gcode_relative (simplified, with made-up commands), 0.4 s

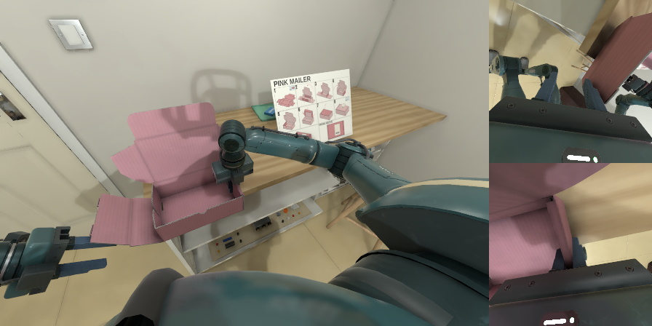R 433 -147 824, 9 0 -100, -1 -100 0, 9. L 367 194 841, 8 -71 -70, 28 -66 70, 50. Base. Head -25 42. Camera 105 -35 1242, 67 -31 -67, -42 -91 0

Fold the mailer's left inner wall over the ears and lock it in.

T1 G91 G1 X0.0 Y0.0 Z0.0 A0.0 B0.0 C0.0 S0.0
T2 G91 G1 X26.4 Y-44.6 Z33.3 A0.8 B-7.4 C-7.3 S50.2
